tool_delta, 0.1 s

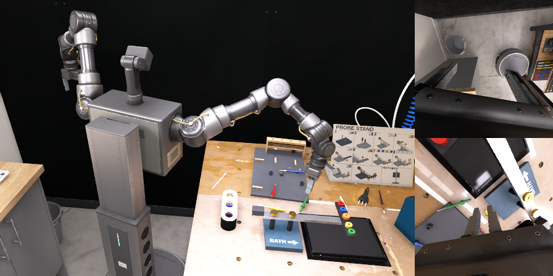R 463 924 1123, -14 98 -15, -50 -20 -84, 16. L -715 739 1725, 0 100 0, 92 0 -39, 110. Base. Camera 1083, 1 51 86, 100 -2 0

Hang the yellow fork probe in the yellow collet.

R473505514508472487500 L500501500500500500500 B500500500
